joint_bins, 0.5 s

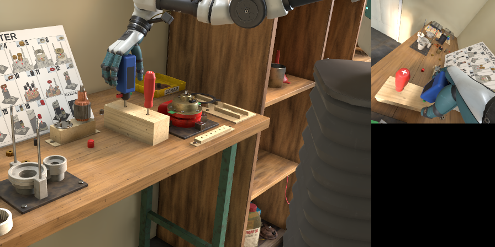R joints 61 14 33 43 -83 -62, 631 -268 150, -10 9 -99, 62 78 1, 80, tips 15 -1 124, 21 94 125, 4 94 125, -12 94 121, -27 93 108. Torso joints 452. Base. Camera 335 988 557, 9 -92 -38, -99 -12 7

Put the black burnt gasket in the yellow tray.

103 129 192 122 114 166 212 128 128 128 128 128 128 128 128 128 128 128 128 128 128 128 128 128 128 128
